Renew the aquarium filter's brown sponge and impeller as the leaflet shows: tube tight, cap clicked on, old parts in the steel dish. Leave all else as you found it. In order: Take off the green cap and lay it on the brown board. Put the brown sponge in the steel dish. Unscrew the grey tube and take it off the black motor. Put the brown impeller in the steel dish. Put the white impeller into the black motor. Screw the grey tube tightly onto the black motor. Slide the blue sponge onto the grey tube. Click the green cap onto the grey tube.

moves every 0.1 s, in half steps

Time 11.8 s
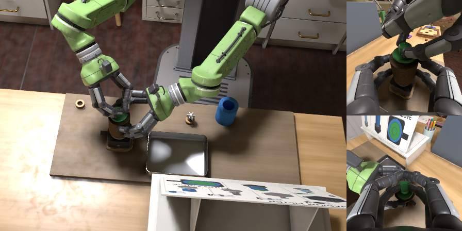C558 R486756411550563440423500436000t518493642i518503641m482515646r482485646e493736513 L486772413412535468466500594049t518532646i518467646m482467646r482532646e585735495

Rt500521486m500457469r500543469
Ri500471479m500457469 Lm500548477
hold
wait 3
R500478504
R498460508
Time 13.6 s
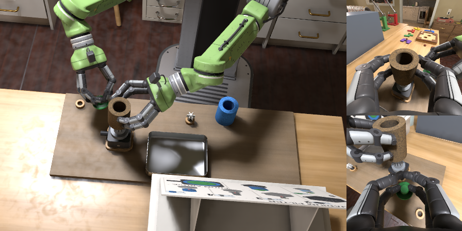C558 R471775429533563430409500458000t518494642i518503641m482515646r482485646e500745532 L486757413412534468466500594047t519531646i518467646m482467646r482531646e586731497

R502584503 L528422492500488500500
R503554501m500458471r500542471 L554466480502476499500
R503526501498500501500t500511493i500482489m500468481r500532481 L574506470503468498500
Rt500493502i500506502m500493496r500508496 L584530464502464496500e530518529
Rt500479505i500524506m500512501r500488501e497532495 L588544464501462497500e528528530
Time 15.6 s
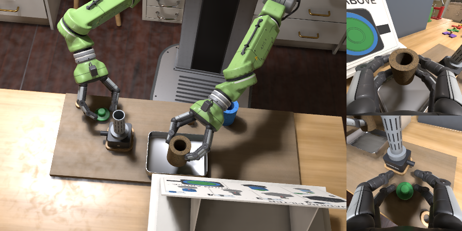C558 R472788429533563430410500457042t518471646i518529647m482530646r482471646e500750533 L526774395439539431425500566047t519531646i518467646m482468646r482531646e598738506

L501498502
hold
R503474501 L501516502
R503432501e496506493 L501548502e498506497
R503400501503502501500 L501562502t500467487i500549476m500548476
R505392497507506500500 L501552502
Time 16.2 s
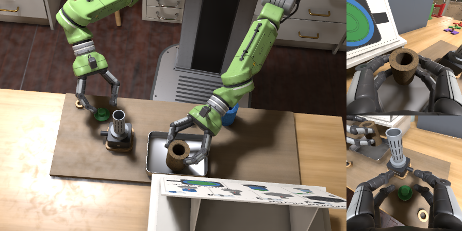C558 R472777429533563430409500458042t518471646i518529647m482530646r482471646e500750532 L526783395439539431425500566047t519531646i518467646m482468646r482531646e598740505

R509402492513512499500t500499500i500501500m500501500r500499500 L503526501t500483495i500527492m500527492r500474492
R514428489521520499500 L503514505t499500500i500501500m500500501r500499500
R517448485525524498500t500498500i500502500m500502500r500498500 L502500503500498500500t500501500i500499500m500499500r500501500e499508503
R517464482528526499500 Lt500501500i500499500m500499500r500501500e498508501
R517476482528526499500t500498500i500503500m500502500r500498500 Lt500501500i500499500m500499499r500501500
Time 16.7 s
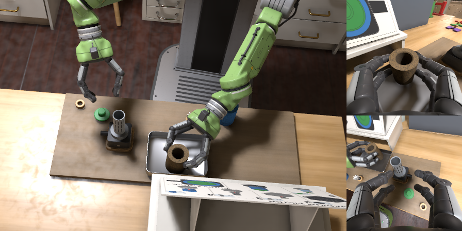C558 R474760426522575438403507475045t518469646i518530647m482531646r482469646e500740526 L526786395439539431425500566053t519533646i518465646m482465647r482533646e598743505

R517484482528526499500i500502500 Lt500502500i500499500m500499500r500502500
R515486483528526499500t500498500i500502500m500502500r500498500 L504492502t500509500i500492500m500492500r500509500
R515486483526528500500 L507478507t500515500i500487500m500488500r500514500
R518490484526528500500t500498500i500502500m500502500r500498500 L509460511t500512500i500490500m500490500r500512500
R518492484525526498500 L510446512t500506501r500507501
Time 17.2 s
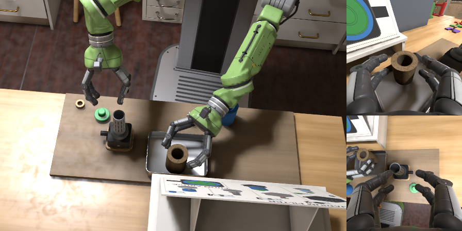C558 R478758421509589455401511501049t518467646i518533647m482533646r482467646e500731516 L527782396440539430424500566076t519547646i518454647m482455646r482545646e599741507

R517494482527526497500t500498500i500503500m500502500r500498500e502464447 L512430511e504484507
R515496483528526499500i500502500 L513420513
R514494482526526500500t500498500i500502500m500502500r500497500 L509432511
R515494483526526500500r500498500 L504464507
R515494483526526500500t500498500i500502500m500503500r500498500
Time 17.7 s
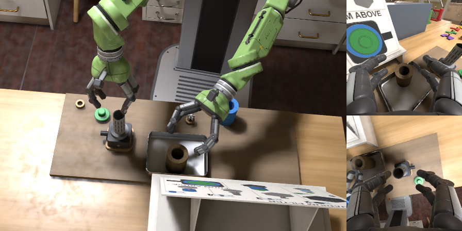C558 R481757417502597476404509527054t518465646i518535647m482535646r482465646e501720503 L529767398440539430424500565078t519547647i518453646m482453646r482547647e601737511

R515496483528528499500
R517496482528526499500t500497500i500503500r500498500
R515494483526526500500i500502500e501450438
R513494487519520500500m500501500e500468451
R507496496509510499500e499488472
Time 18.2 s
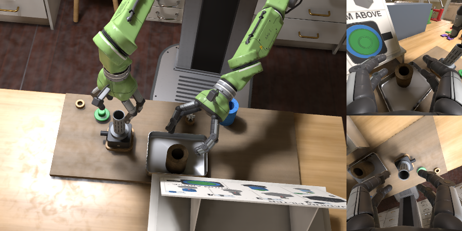C558 R485756413500600499413500549060t518462646i518538647m482537646r482463646e501707488 L529767398440539430424500565078t519547647i518453646m482453646r482547647e601737511

hold
R500498504498500501500
hold
R501498502
R501522502 L500498500502508496500t500495500i500505500m500505500r500496500
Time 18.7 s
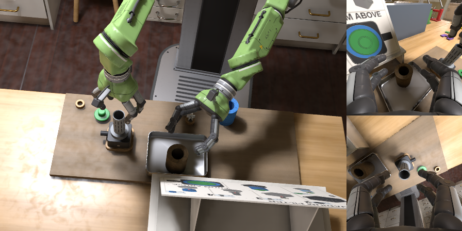C558 R485756413500600500414500550060t518462646i518538647m482538646r482463646e501707487 L529767398440539430424500566078t519547647i518453646m482453646r482547647e601737511

R500564500 L497498499508520490500
R501598502 L494494499512528485500t500490499i500510500m500510500r500491499
R500606500 L494494499514532482500t500493500i500506500m500506500r500493500
R501592502 L493494500514532482500t500491499i500514499m500514499r500486499
R501568502 L493494500514532482500t500499500i500502500m500502500r500498500
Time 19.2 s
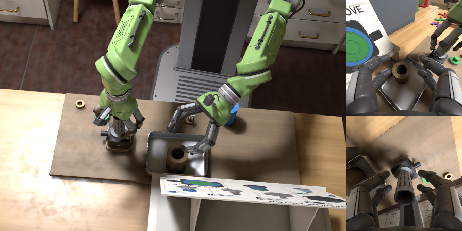C558 R485778412500600501414500550060t518462646i518538647m482538646r482463646e502718488 L527767398431553450442501581057t519537647i518463646m482463646r482538647e599732501

R502540503t500505500i500494500m500495500r500505500 L496494500512526485500t500495500i500505500m500505500r500495500
R502518503t500511500i500489500m500489500r500511500 L500494500507514493500t500496500i500504500m500504500r500495500
Rt500512500i500488500m500488500r500512500 Li500505500m500505500r500495500
R502500503t500512500i500488500m500488500r500512500 Lt500495500i500505500m500505500r500495500
Rt500505500i500496500m500496500r500504500 Lt500495500i500504500m500504500r500496500
